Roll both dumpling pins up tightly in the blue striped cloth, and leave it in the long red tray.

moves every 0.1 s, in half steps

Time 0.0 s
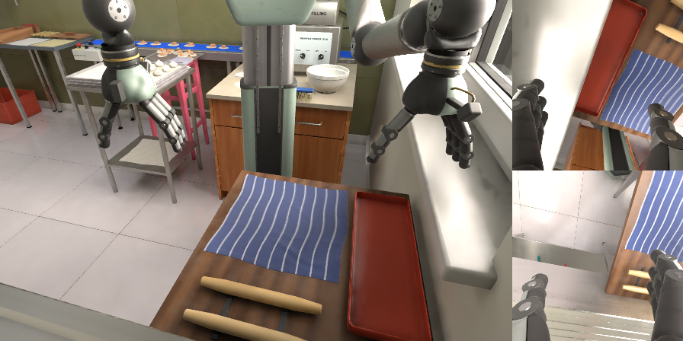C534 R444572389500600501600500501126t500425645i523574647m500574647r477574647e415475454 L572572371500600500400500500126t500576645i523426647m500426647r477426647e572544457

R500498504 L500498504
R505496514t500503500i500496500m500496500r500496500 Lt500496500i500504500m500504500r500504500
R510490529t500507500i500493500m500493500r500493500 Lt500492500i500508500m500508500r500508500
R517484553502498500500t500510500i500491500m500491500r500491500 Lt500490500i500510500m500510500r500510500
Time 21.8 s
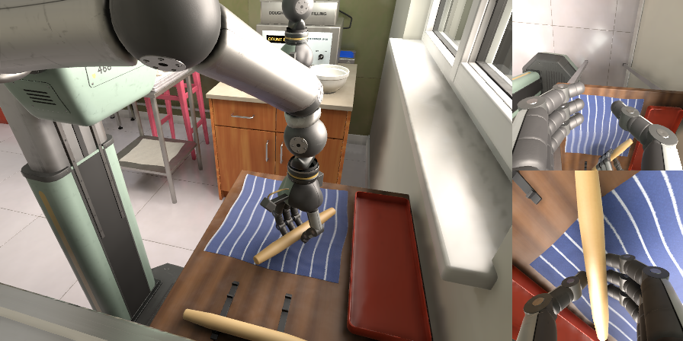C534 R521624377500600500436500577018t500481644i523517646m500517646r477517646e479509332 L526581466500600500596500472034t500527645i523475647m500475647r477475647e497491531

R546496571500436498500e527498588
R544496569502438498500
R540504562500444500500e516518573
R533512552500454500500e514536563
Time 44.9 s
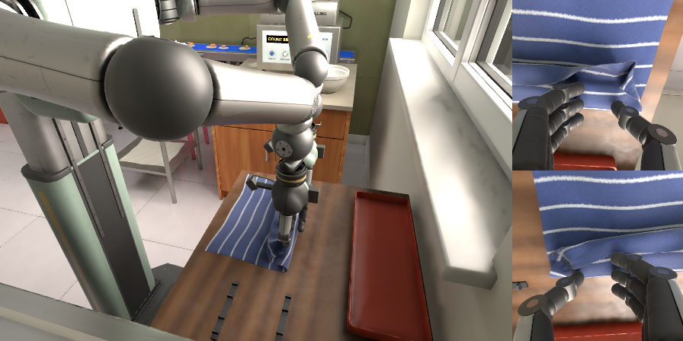C534 R515626380501600501528499596034t500473645i523525647m500525647r477525647e476524324 L527626421500600500527500596034t500527645i523475647m500475646r477475647e524518485

R445498513 L445496517
R434496510 L439494526
R426492505 L436492536
R420490497e484498473 L435490544e492494535
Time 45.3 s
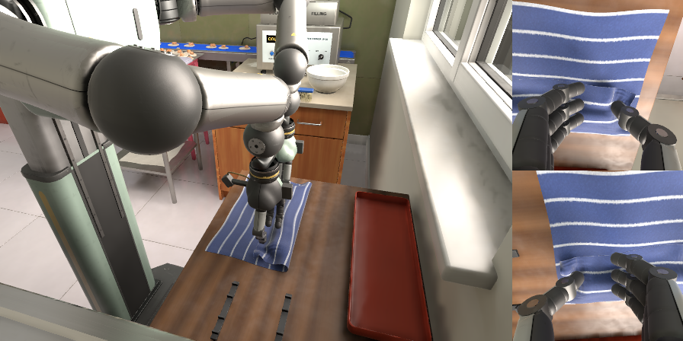C534 R501626382501600501528499596034t500473645i523525647m500525647r477525647e474525320 L514625427500600500527500596034t500527645i523475647m500475646r477475647e523518491

R417488493e486480475 L433490548
R415488493e491468483 L435490550
R417488493e489478481 L437490550
R434490494e489492483 L448490539
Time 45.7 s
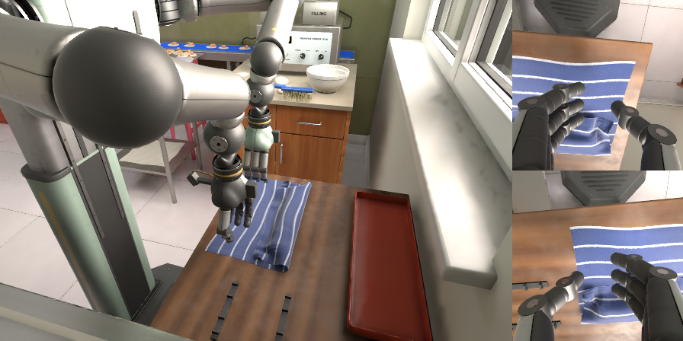C534 R483623380501600501528499596034t500473645i523525647m500525647r477525647e471520315 L500623438500600500527500596034t500527645i523475647m500475646r477475647e521518499

R456494495 L464494526
R478498495 L481498513500500500500
R492500498
R498498500
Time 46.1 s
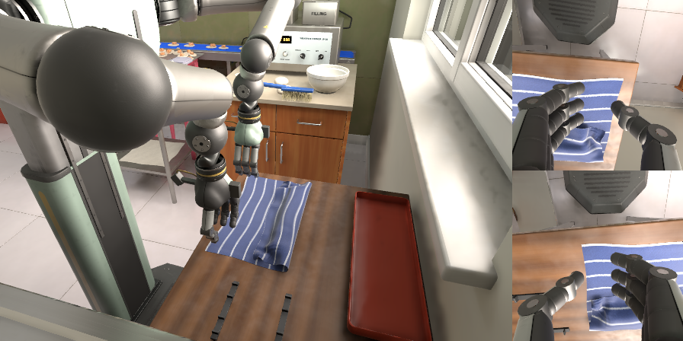C534 R477623380501600501528499596034t500473645i523525647m500525647r477525647e470520313 L495622442500600500527500596034t500527645i523475647m500475646r477475647e520518502

hold
R498500500
R492508506500504500500 L494508502500494500500
R487518513500508500500 L492518506500488500500
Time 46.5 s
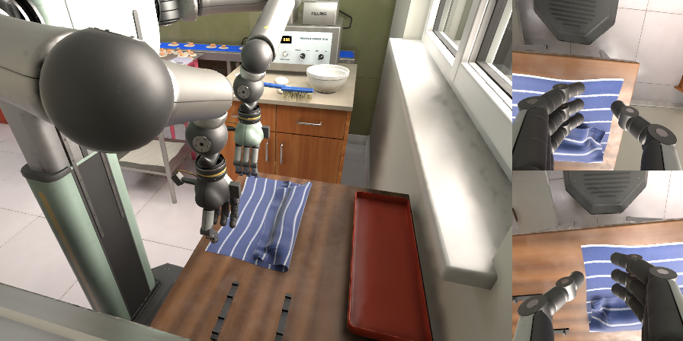C534 R477623380500600501528499596034t500473645i523525647m500525647r477525647e470521314 L495623441500600500527500596034t500527645i523475647m500475646r477475647e520519502

R485528515500512502500 L491528511500484500500
R485534515498512502500 L491534511500484500500
R489532511 L492530506500490498500
R494526504 L496524502
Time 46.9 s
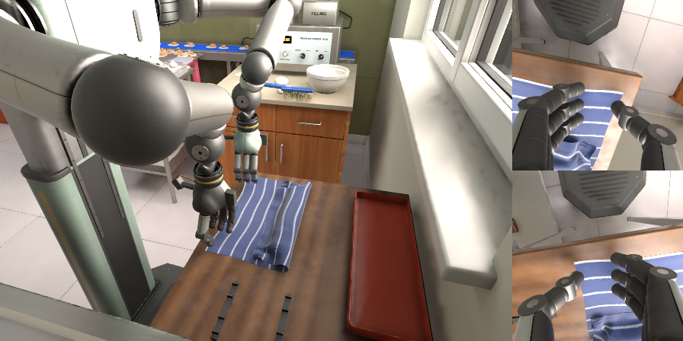C534 R474629383499600500536500593034t500473645i523525647m500525647r477525647e472527317 L494629444499600500516500599034t500527645i523475647m500475646r477475647e520524503

R496520498 L498518500500498500500
R498516498 L498516498
R500510498 L498508498
hold
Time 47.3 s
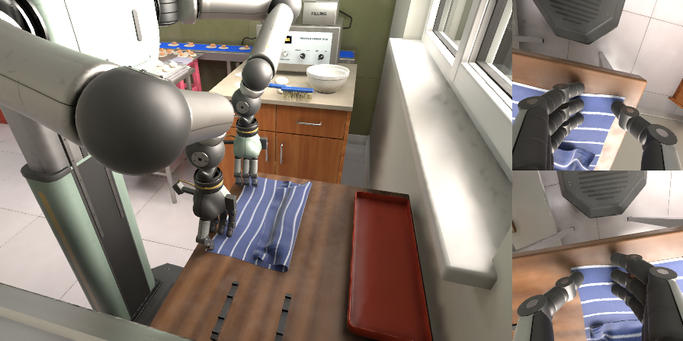C534 R474633383500600500536500593034t500473645i523525647m500525646r477525646e472529318 L493633444500600500515500599034t500527645i523475647m500475646r477475647e520526502

R498506498500502500500
hold
hold
Rt500501501i500498500m500499501r500499501 Lt500498500i500502500m500501500r500502500
R500506500t500505500i500495499m500496500r500496500 L498504496500500500500t500495500i500505500m500504500r500505500
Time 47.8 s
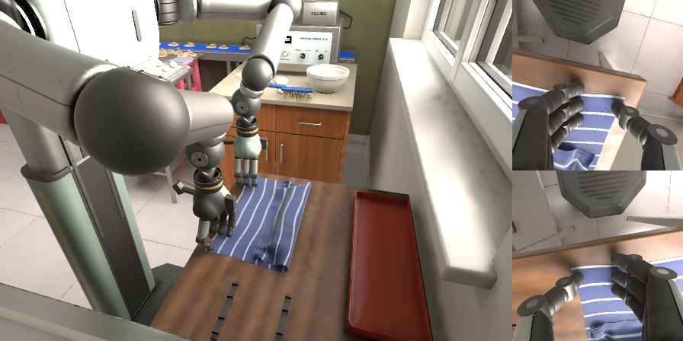C534 R474633383500600500536500593034t500473645i523525647m500525646r477525646e472529317 L493633444500600500515500599034t500527645i523475647m500475646r477475647e520526502

R500506504i500495500 L498504494i500505500
R500504504t500505500i500495500m500495500r500495500 L498504492t500495500i500505500m500504500r500505500
R500504504t500505500i500496500r500495500 L498504494t500495500i500506500m500504500r500505500
R500504506t500505500i500495500m500496500 L498504494500500500500t500495500i500505500m500504500r500505500
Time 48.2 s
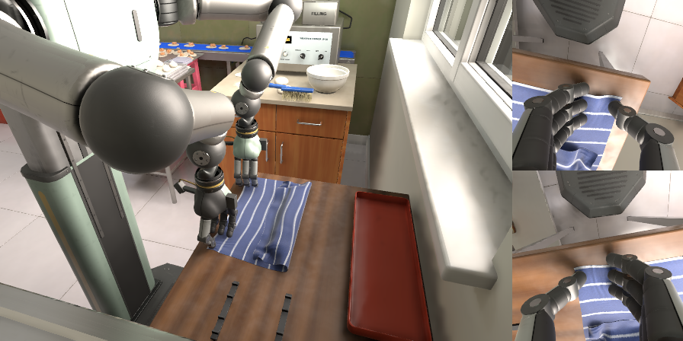C534 R475633384500600500537500593025t500477645i523519647m500520646r477520646e473529319 L493633442500600501515499599025t500522645i523481647m500480646r477480647e520526500

R500504506t500505500i500495500m500496500r500495500 L498504492t500495500i500506500m500504501r500505500
R500504506t500505500i500495500m500496500r500496500 L498504492t500495500i500506500m500504501r500505500
R500504506t500505500i500495500m500496500r500496500 L498504494t500496500i500505500m500504500r500505500
R500504506t500504500i500495500m500496500r500496500 L498504494t500496500i500506500m500504500r500505500
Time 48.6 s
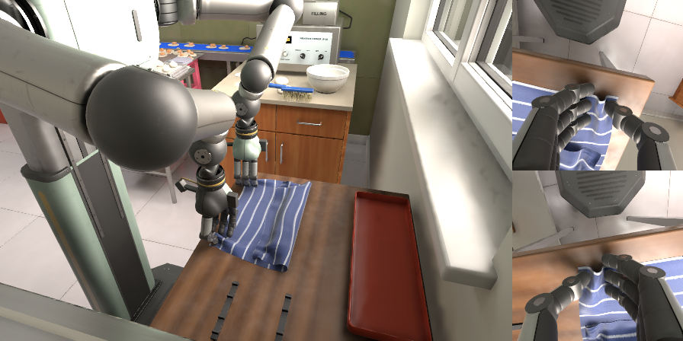C534 R475633386499600500537501593016t500482645i523513647m500515646r477515646e473530320 L493633441500600501515499599014t500517645i523488647m500485646r477486646e521526498

R500504506t500504500i500495500r500496500 L498504494t500496500i500506500m500504500r500505500
R500504506t500504501i500495500m500497501r500496501 L498504492t500496500i500506499m500504500r500505500
R500504506t500504501i500495500m500497501r500496501 L498504494t500496500i500506499m500504500r500505500
Rt500504501i500495500m500496501r500496501 L498504496t500496500i500505500m500504500r500505500
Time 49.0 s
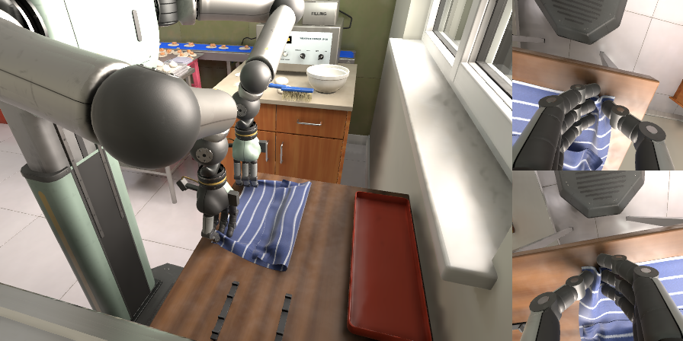C534 R476633387500600500537501593007t500486645i523508647m500511646r477510647e474530321 L493633440500600501515499599006t500514644i523495646m500490646r477491646e521527497

Rt500505500i500495500m500496500r500495500 Lt500501500i500504500m500504500r500505500
Rt500505500i500495500m500495500r500494500 Lt500501500i500504500m500505500r500505500
R498506500t500506500i500495500m500495500r500494500 Lm500505500r500506500
Rt500501500m500494500r500493500 Lm500505500
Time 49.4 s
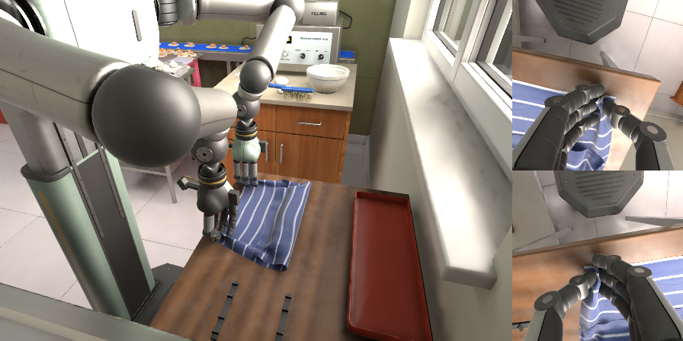C534 R476633387500600500536500593001t500489646i523502647m500508647r477507648e474530321 L493633439500600500515500599006t500515645i523499646m500492647r477495647e521527497

Rt500505498i500498499m500497499r500496498 Lt500496499m500502499r500502499
Rt500512495i500495498m500492497r500493497 Lt500489496i500504498m500505497r500505497
Rt500518491i500492496m500489495r500491495 Lt500483493i500507496m500508496r500508495
R498502498500498500500t500519490i500492496m500488495 L498500502502502500500t500483492i500507496m500510496r500507496
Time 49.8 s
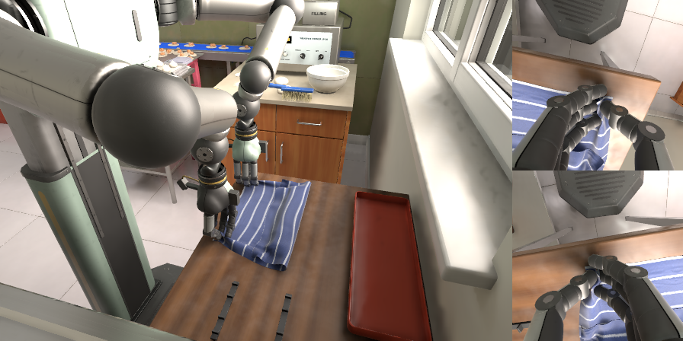C534 R476633387500600500537500593000t500491645i523497645m500508647r477499645e474530321 L493633439500600500515500599000t500511643i523503645m500493646r477500645e521527497

R502490498500496500500t500518491 L502488500502506500500t500487494
R508474498500494500500 L506472498500510500500
R512456499502492500500 L510454497498514500500i500501500m500511496
R512450499502490500500 L512448497500514500500r500503499
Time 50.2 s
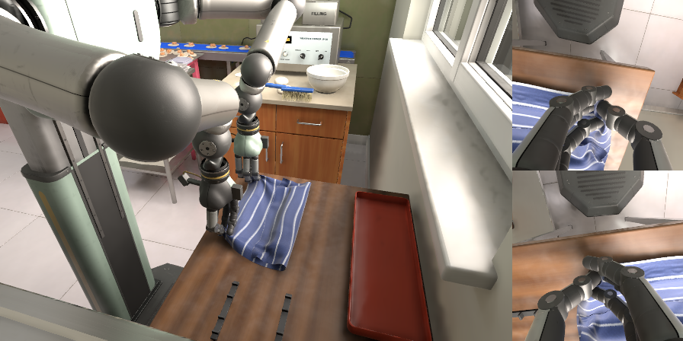C534 R478628387500600501532500595000t500495644i523492642m500512649r477496643e474526320 L495628439500600500522500598000t500508642i523507642m500491647r477503643e521523498

R510458497500492500500e502460500 L508458498500512500500i500501500
R508472498500494500500e504462506 L506472496500508500500m500512495
R502486500 L502488498t500490495
hold
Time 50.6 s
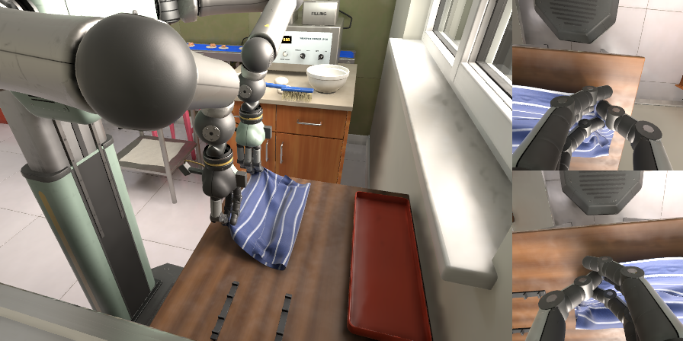C534 R480621386500600501528499596000t500496643i523492642m500512649r477495643e474519320 L497621438500600500528500596000t500507642i523508642m500491647r477504643e521518499

L496500500
hold
hold
hold
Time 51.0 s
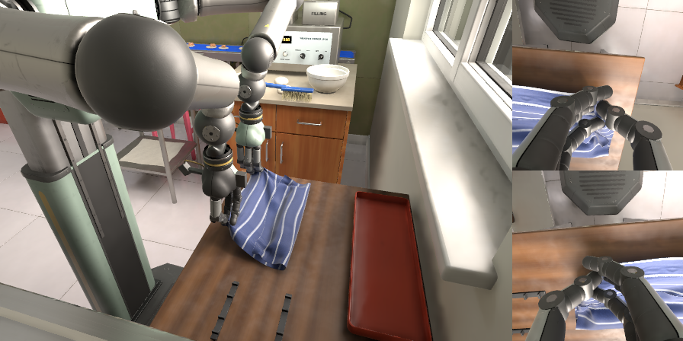C534 R480621386499600501528499596000t500496643i523492642m500512649r477495643e474519320 L496621438500600500528500596000t500507642i523508642m500491647r477504643e521518499

R510488495 L510486495
R525474490 L523472491
R539460488498500498500 L537460486
R547452485 L547452483
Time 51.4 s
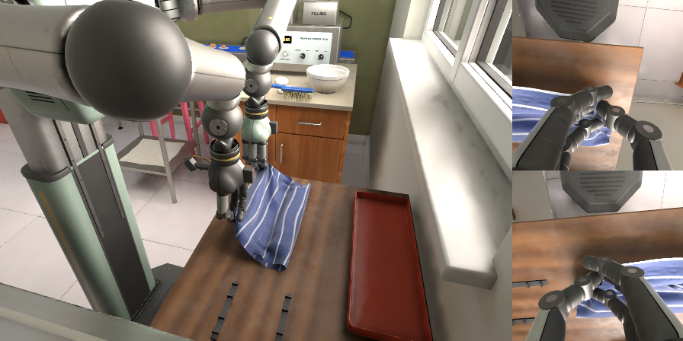C534 R485616385500600500528500596000t500496643i523492642m500512649r477495643e473515319 L501616437500600500528500596000t500507642i523508642m500491647r477504643e521514500

R551454485e496444502 L553454483e498464502
R559458482e496438504 L557458480e498466498
R563468480e496462506 L561468480e502478494
R565480480 L565480480500502498500e501486490
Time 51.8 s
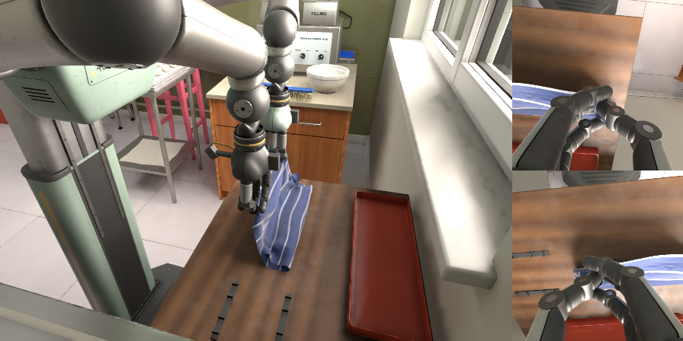C534 R498608381500600500528500596000t500496643i523492642m500512649r477495643e472504320 L514607433500600500528500596000t500507642i523508642m500491647r477505643e520508499

R569492478 L569492478
R569502478 L569502478
R567514478500500498500 L567514480
R561526480 L563526482
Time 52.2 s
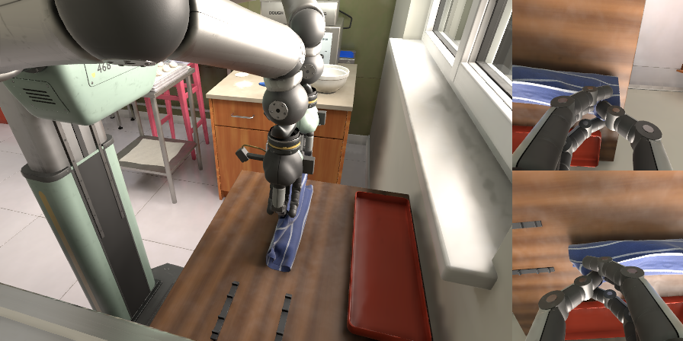C534 R514608376500600500528500596000t500496643i523492642m500512649r477495643e474505322 L530608428500600500529500596000t500507642i523508642m500491647r477505643e521508495

R555540483 L555540483
R547550483500498498500 L547550485500502498500
R535548488500486498500 L533548488500514498500e508522469
R524538493500470498500 L523538491500530500500e506512472
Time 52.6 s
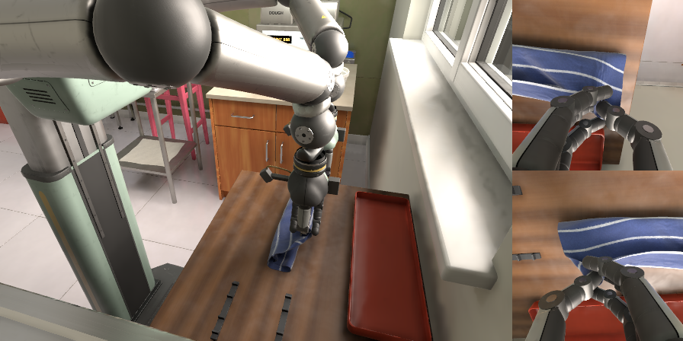C534 R525618373500600500524500597000t500496643i523492642m500512649r477495643e477512327 L541618425500600500533500594000t500507642i523508642m500491647r477505643e523513488

R512524497500452498500 L512524493500546500500e505504480
R504512500500440498500 L502512496500560498500e501496488
R500504502500434498500 L498504498500566498500e501490486
R498504502498434500500 L496502498500566500500
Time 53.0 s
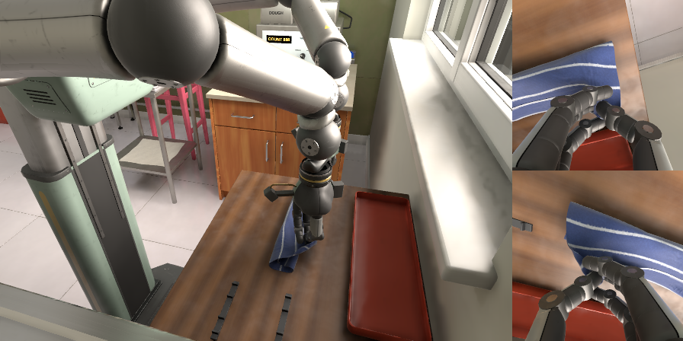C534 R527622373501600500488500599000t500497643i523492642m500513649r477495643e479511330 L543622424500600500564500577000t500507642i523508642m500491647r477505643e524513485

R500502502498434500500 L498502496500566500500
R498506502500434500500 L498506498500566500500
R500502500500434500500 L500502496500566500500m500513495
R498502500500434500500m500483493 L498502496500568500500
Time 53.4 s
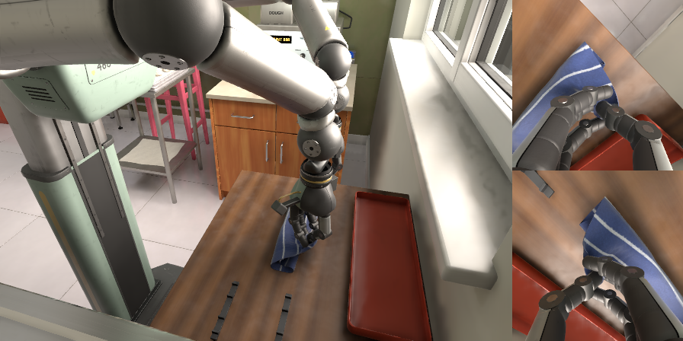C534 R527623373500600500436500577000t500497643i523492642m500513649r477495643e480508333 L543623423499600500595501530000t500507642i523508642m500490648r477505643e524511483

R498502502500434500500e502500506 L496502496500568500500r500501500e499482482
R498502502500436498500e502514500 L496502498500564500500e499494486
R498502500500442500500 L498500498500556498500e502512494
R498500500500454500500 L498502498500544498500
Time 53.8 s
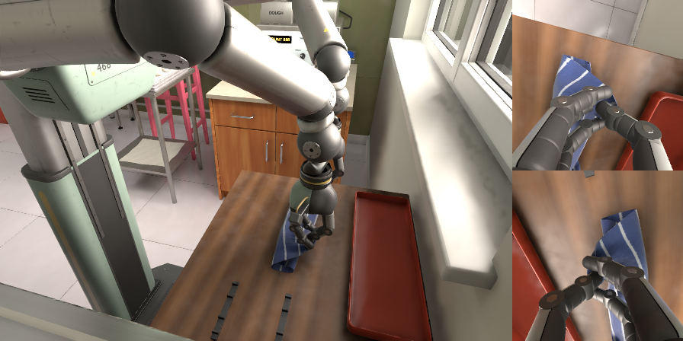C534 R527624374500600500408500539000t500497643i523492642m500513649r477495643e480508334 L543624423499600500599501483000t500507642i523508642m500490648r477506643e524509481

R498500502500474500500 L498500500500526500500t500490495
hold
L498498500
hold
hold
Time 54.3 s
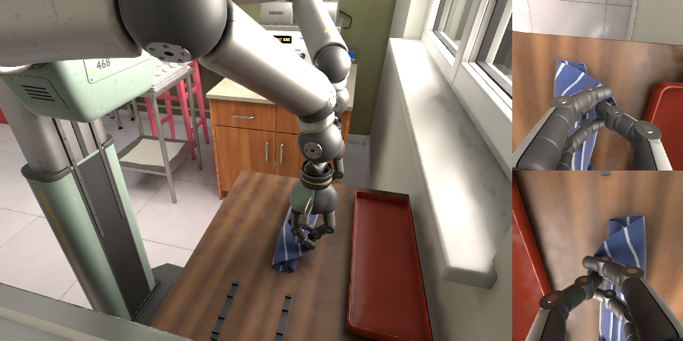C534 R527625374500600500404500528000t500497643i523492642m500513649r477495643e480507335 L543624423499600500596501472000t500506642i523508642m500490648r477506643e524509481

hold
R500498498t500506497i500505502m500487495r500504502 L500498498t500495497i500495502m500509496r500496501
R504498498t500485502i500525506m500506498r500521505 L502498498t500514503i500475506m500491500r500476506
R504496498t500468504i500546506m500527499r500543505 L504496498t500535504i500455506m500476501r500461506
R502494498t500455502i500545502m500534498r500544502 L504494498t500540503i500455502m500469500r500459503
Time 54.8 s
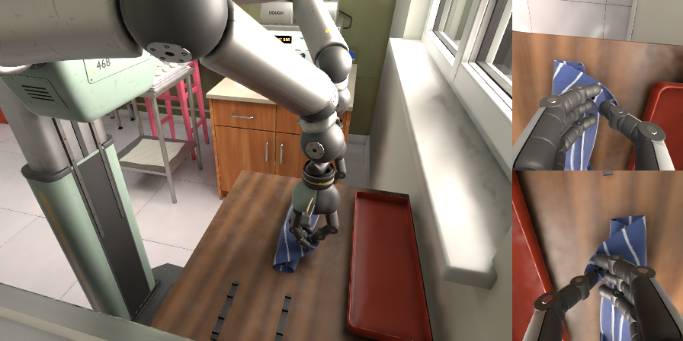C534 R528624374500600500404499529016t500486644i523513648m500520648r477514648e480507335 L544624423499600500596501472018t500517644i523487648m500482648r477486648e524509480

R504494498 L504494498t500532501
R504492498i500519498m500515498r500518498 L502492498t500519499i500481498m500481498r500479498
R504486498i500510499 L502484498
R500478500 L500476496
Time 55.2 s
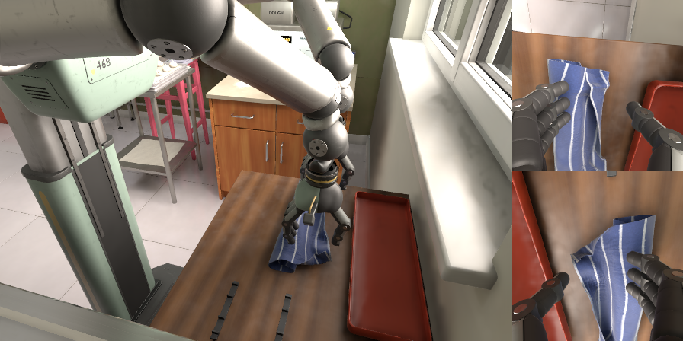C534 R529623373500600500404500528077t500453645i523546647m500547647r477546647e480506335 L545622422499600500596501472075t500548645i523454647m500455647r477455647e524508480

R486480505502498498500 L482480495498500500500
R471488512504498498500 L460490494496500500500
R461496514506500498500 L449498493494500500500
R457502517506500498500 L449502493494500500500
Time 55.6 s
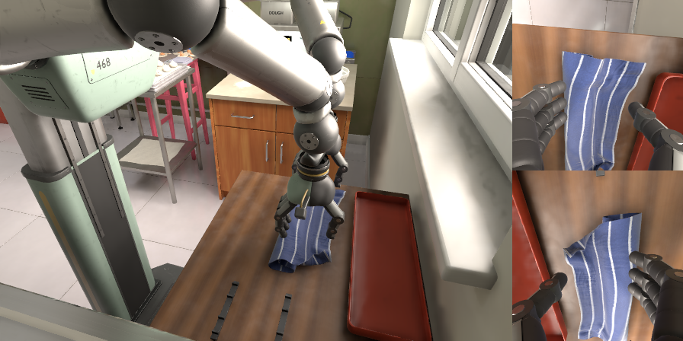C534 R525620376501600503404500528079t500451645i523548647m500548647r477548647e478504331 L538620421499600497596500472079t500550645i523452647m500452647r477452647e523507483

R463504516504500498500 L452504495496500500500
R469504514504500500500 L460502496496500500500
R480500507 L478500497
hold
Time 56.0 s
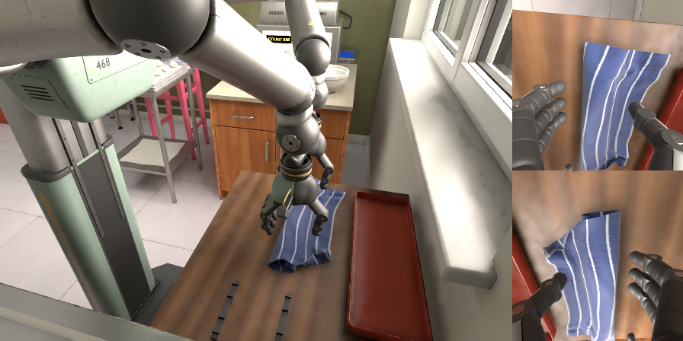C534 R518621379502600506404500528079t500451645i523548647m500548647r477548647e477505328 L530621420499600494596499472080t500550645i523452647m500452647r477452647e523509486

hold
hold
hold
R496516500 L500516498
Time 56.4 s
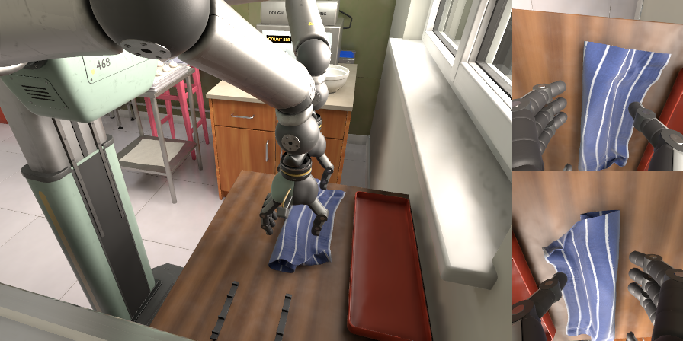C534 R518621379502600506404500528079t500451645i523548647m500548647r477548647e477505328 L531621420499600494596499472080t500550645i523452647m500452647r477452647e523509486

R496534500 L504532498500500502500
R498540500 L504538498
R498540498500502498500 L502538498
R496534498 L498534500
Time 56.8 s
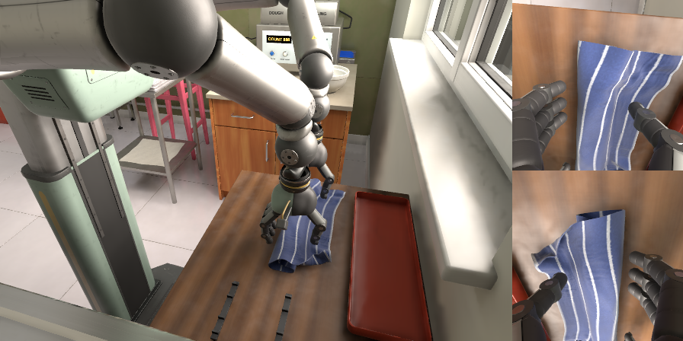C534 R518629379502600506404500528079t500451645i523548647m500548647r477548647e478511329 L532629419498600494596501472080t500550645i523452647m500452647r477452647e524514483

R496526500 L498528500
R498514500 L496516500
R498504498
L498500500
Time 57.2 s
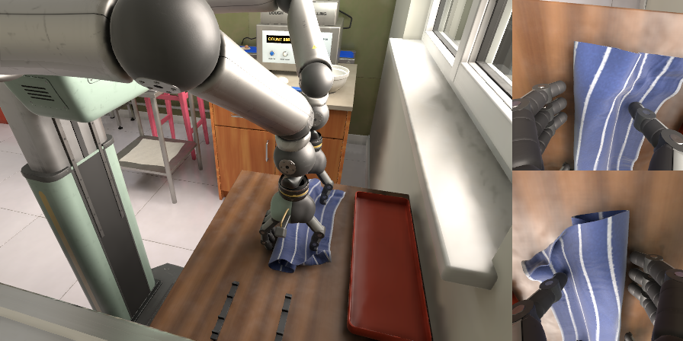C534 R518633379502600506404501528079t500451645i523548647m500548647r477548647e479513330 L532633420498600494596501472080t500550645i523452647m500452647r477452647e524517483

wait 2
Rt500504500i500497500m500497500r500497500 Lt500496500i500503500m500503500r500502500
Rt500508500i500494500m500494500r500494500 Lt500493500i500506500m500506500r500506500
Rt500511500i500491500m500490500r500491500 Lt500490500i500510500m500509500r500509500
Rt500510500i500488500m500489500r500489500 Lt500490500i500512500m500511500r500511500
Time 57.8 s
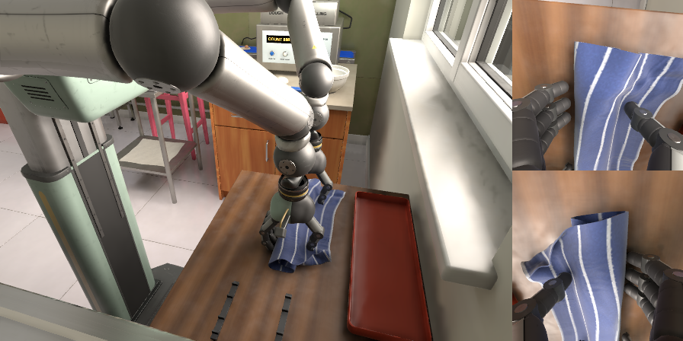C534 R518633379502600506404500529064t500459645i523543647m500541647r477541647e479513330 L531633420498600495596501472066t500543645i523457646m500459647r477459647e524517483

Rt500510500i500488500m500489500r500488500 Lt500492500i500512500m500511500r500511500
Rt500510500i500488500m500489500r500488500 Lt500492500i500512500m500512500r500511500
Rt500511500i500488500m500488500r500488500 Lt500490500i500512500m500512500r500512500
Rt500512500i500488500m500488500r500488500 Lt500489500i500512500m500512500r500512500
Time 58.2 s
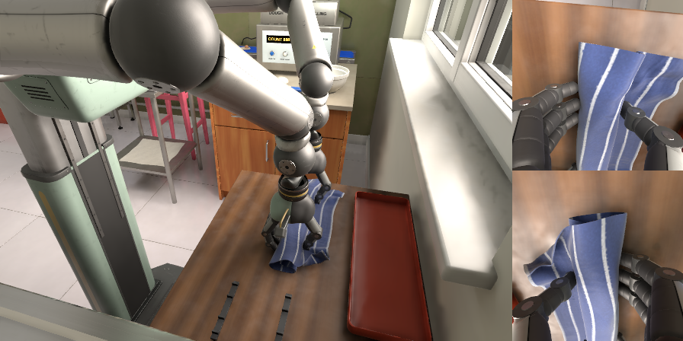C534 R518633379502600506404500528047t500466645i523531647m500530647r477531647e479513330 L531633420498600495596501472046t500535645i523469647m500471647r477470647e524517483

Rt500501500i500488500m500489500r500491500 Li500512500m500505500r500512500
Rt500504499i500498499m500498499r500497499 Lt500499499i500511500m500507499r500502499
Rt500511498i500497499m500496498r500495498 Lt500493498i500502499m500504498r500505498
Rt500516497i500496499m500494498r500494498 Lt500488497i500504498m500506498r500507497
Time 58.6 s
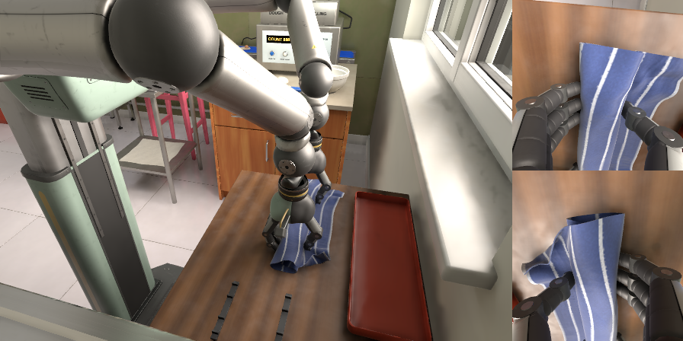C534 R518633379502600506404501528046t500464646i523529647m500529647r477530647e479513330 L531633420498600495596501472045t500536645i523472647m500473647r477471647e524516482

Rt500516496i500494498r500492498 Lt500483497i500505499m500508498r500508498
Li500506499m500508498
Ri500494499 Lt500485497
hold
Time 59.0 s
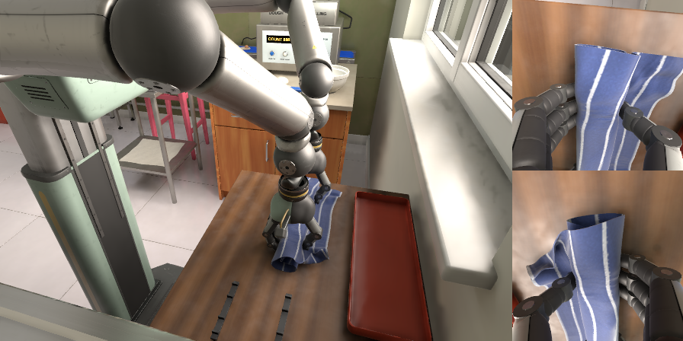C534 R518633379502600506404501528041t500468645i523528646m500527647r477529647e479513330 L531633420498600495596501472040t500532645i523473646m500474647r477472647e524517482

hold
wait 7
R498484500 L498484500
R498470500 L500470500498498498500
R502456498 L502456496
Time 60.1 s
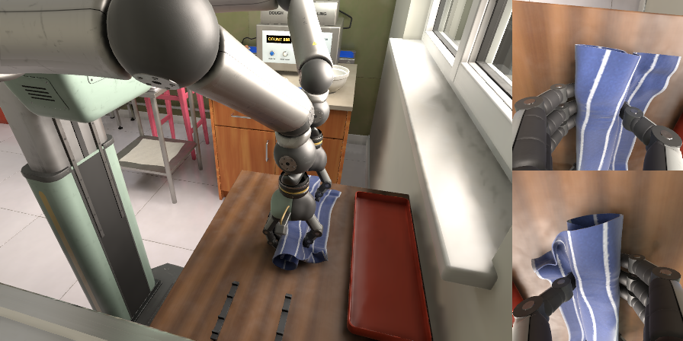C534 R518630378502600506404501528041t500468645i523528646m500527647r477529647e478511329 L532630420498600494596500472040t500532645i523473646m500474647r477472647e524515484

R506450494 L506450494
R515446485 L515446485500498496500
R521448481500500498500 L523448479500498494500
R523456481500500496500 L523458479
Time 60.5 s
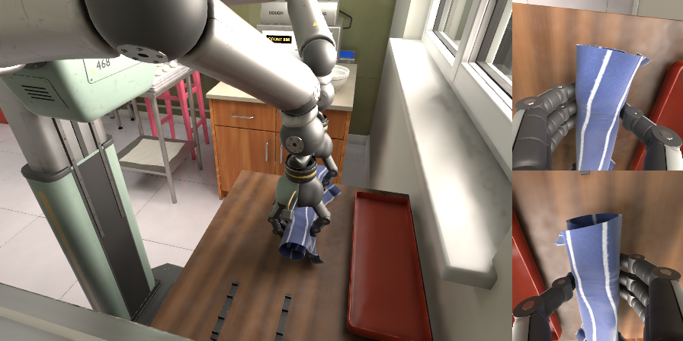C534 R522619376503600506404502528041t500468644i523528646m500527647r477529647e476504327 L535619417501600493596497473040t500532645i523473646m500475647r477472647e524509484

R517468485 L517468483500500498500
R507482492498500498500 L509480491
hold
hold
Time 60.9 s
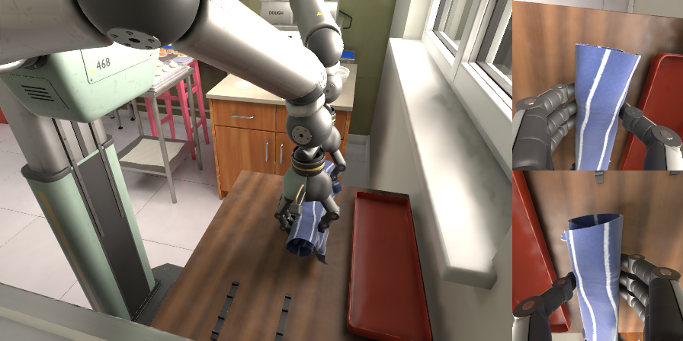C534 R524615374505600505404503528040t500469644i523527646m500527647r477529647e476502326 L538615415501600493596497472039t500532645i523473646m500475647r477472647e523507483

L496500500500498498500
hold
hold
R498498500
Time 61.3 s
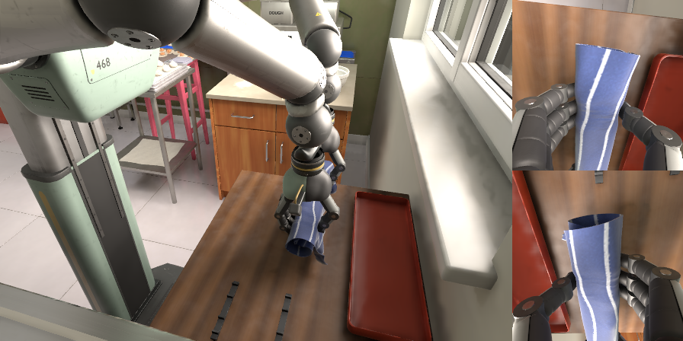C534 R524615374505600505404503528040t500469644i523527646m500527647r477529647e476502326 L538615415502600493596496473039t500532645i523473646m500475646r477472647e523507483

hold
hold
hold
hold
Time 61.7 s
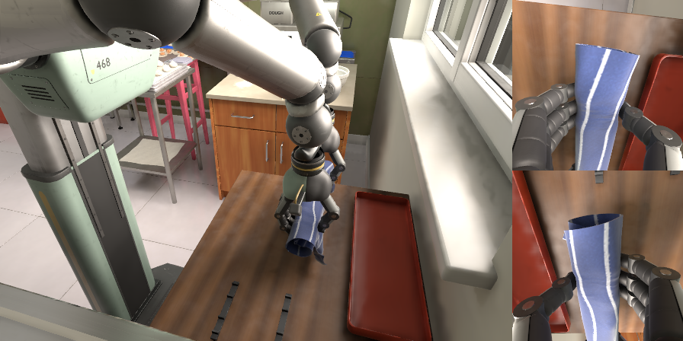C534 R524615374505600505404503528040t500469644i523527646m500527647r477529647e476502326 L538615415502600493596496473039t500532645i523473646m500475646r477472647e523507483

hold
R507492488500500498500 L509492487498500498500
R520486473500500496500 L520486473498500496500
R533480454500500492500 L533480454498500492500
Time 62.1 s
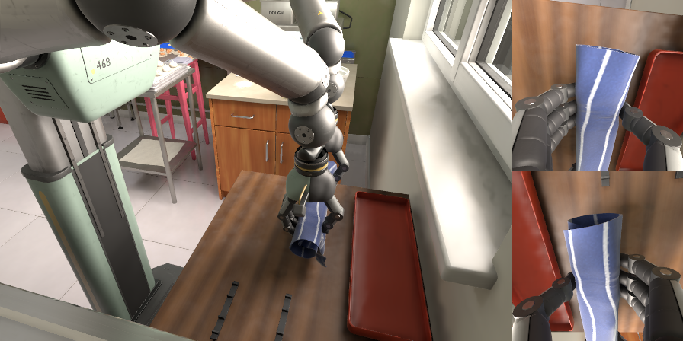C534 R527614371506600504404505528040t500469644i523527646m500527647r477529647e475501325 L540614412503600492596495472039t500532645i523473646m500475646r477472647e524506481

R544478441497500490500 L544476441497498490500
R554484439497502490500 L554482439497498490500
R557494446497502490500i500496499 L557494446497500490500
R557508454498500492500 L557510456497500490500
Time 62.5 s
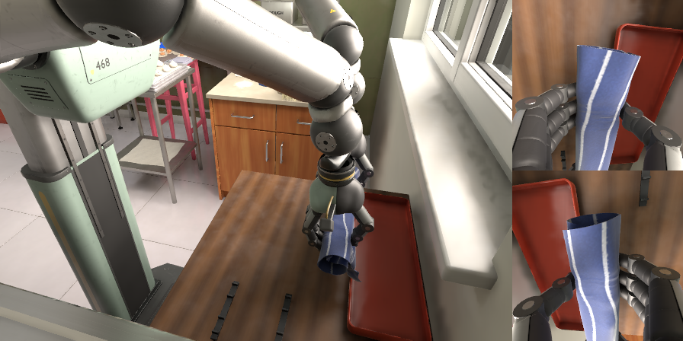C534 R537611360513599503405511529040t500469644i523527646m500527647r477529647e474501322 L550611401509599490596489473039t500532645i523474646m500475646r477472647e524507470

R552524465498500494500e510550507 L552522467498498492500
R541538477498502496500 L543538479
R531546486 L533546488500500498500
R531544490t500511498 L532544492
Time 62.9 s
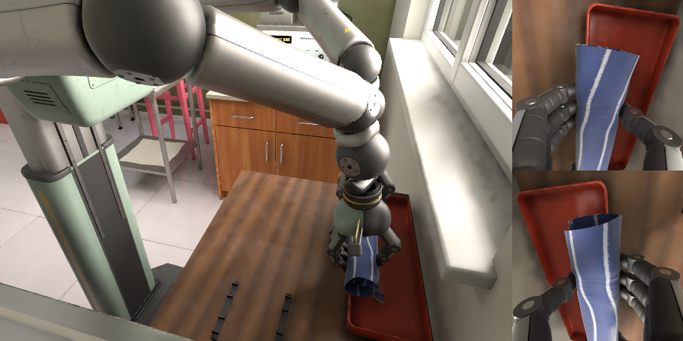C534 R549619353516599502405515529039t500469644i523527646m500526647r477529647e476511325 L563619394513599490595485473039t500531645i523474646m500475646r477472647e523514461

R528540492 L530540494
R527532490e516554527 L530532492
R527528490500500498500t500511498i500496499 L528528492
R525522490m500495499 L526522492m500506499r500509498
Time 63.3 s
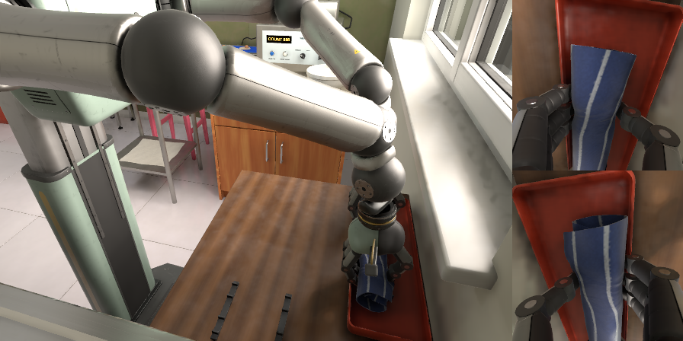C534 R556628351516599502405515529031t500474644i523525646m500523646r477526646e479520331 L570627392513599490595485473030t500526644i523476646m500478646r477475646e522521454

R526514492t500508498i500496499m500495499r500493499 L526516492t500492499i500504500m500505500r500507499
R524510493t500507499i500496500r500493499 L524510493t500494499m500504500r500506499
R520506495t500506499i500496500m500496499 L520506495t500494499i500504500m500504500r500506500
R510502497i500496500m500496500r500495500 L510500497t500494498i500504499m500504499r500506499
